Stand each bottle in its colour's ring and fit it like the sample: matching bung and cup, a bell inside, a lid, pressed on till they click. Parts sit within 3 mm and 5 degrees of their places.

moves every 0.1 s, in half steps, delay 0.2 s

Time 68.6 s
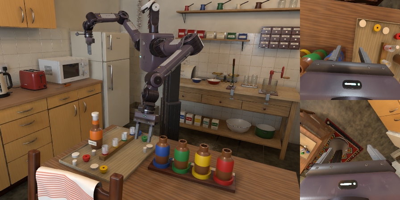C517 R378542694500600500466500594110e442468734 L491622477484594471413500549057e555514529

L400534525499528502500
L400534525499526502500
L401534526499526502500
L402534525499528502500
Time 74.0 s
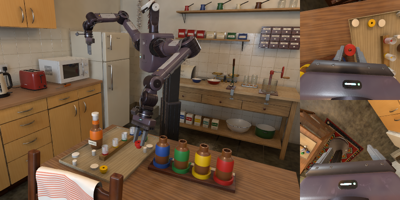C517 R378542694500600500466500594110e442468734 L495623472480595477425500566036e554515529

L595470479503486499500
L599472481504484498500
L600476482501484498500
L601478485501486498500e527482524
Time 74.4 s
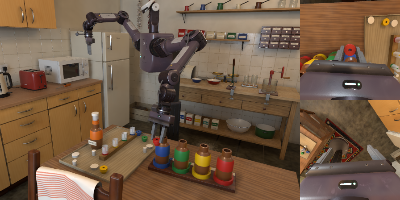C517 R378542694500600500466500594110e442468734 L519615466484596476417500555036e564506535

L600480486501486498500
L601484492501486498500
L602488493501486498500
L603492496503486499500
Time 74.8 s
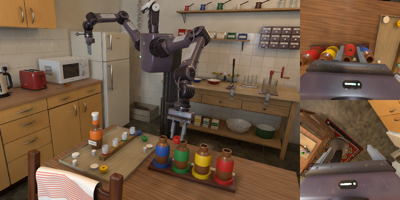C517 R378542694500600500466500594110e442468734 L542611463488596476411500546036e569502540

L603496499503484499500
L604498501501484498500e515500513
L604500504501486498500e516506511
L601504505501490498500
